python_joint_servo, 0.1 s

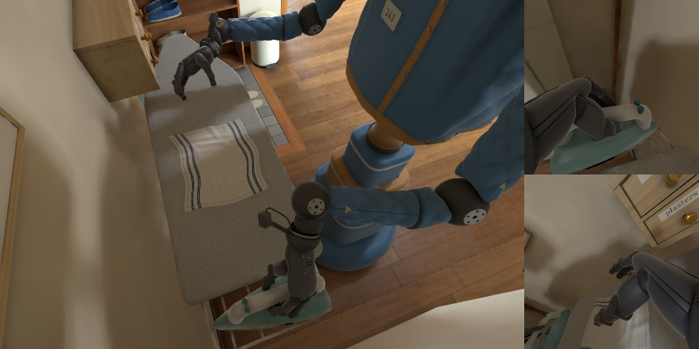R joints 19 17 7 74 84 -59 11, 572 -237 1052, 11 97 -22, 98 -14 -11, 83, tips 17 -3 124, 28 96 125, 6 97 125, -17 97 121. L joints 22 19 -21 90 -22 -87 123, 568 361 988, 59 2 -81, 7 -100 2, 24, tips 17 -27 123, 26 -70 126, 6 -66 125, -14 -57 120. Torso joints 533. Camera 593 437 1606, -15 -50 -86, -94 34 -4
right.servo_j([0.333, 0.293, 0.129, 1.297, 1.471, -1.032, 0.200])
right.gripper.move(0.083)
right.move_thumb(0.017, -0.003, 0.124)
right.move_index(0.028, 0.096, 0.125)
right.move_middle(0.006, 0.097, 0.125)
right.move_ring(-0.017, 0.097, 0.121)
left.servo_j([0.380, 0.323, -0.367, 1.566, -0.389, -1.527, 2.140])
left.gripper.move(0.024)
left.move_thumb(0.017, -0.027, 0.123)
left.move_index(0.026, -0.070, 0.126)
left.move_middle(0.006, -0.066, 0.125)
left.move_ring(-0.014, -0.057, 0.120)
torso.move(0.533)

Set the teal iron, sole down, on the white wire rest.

right.servo_j([0.317, 0.305, 0.096, 1.348, 1.390, -0.989, 0.202])
right.gripper.move(0.063)
right.move_thumb(0.017, 0.008, 0.124)
right.move_index(0.027, 0.084, 0.125)
right.move_middle(0.006, 0.085, 0.125)
right.move_ring(-0.016, 0.085, 0.121)
left.servo_j([0.380, 0.323, -0.367, 1.567, -0.389, -1.531, 2.137])
left.gripper.move(0.026)
left.move_thumb(0.018, -0.027, 0.123)
left.move_index(0.026, -0.071, 0.126)
left.move_middle(0.006, -0.068, 0.125)
left.move_ring(-0.014, -0.060, 0.120)
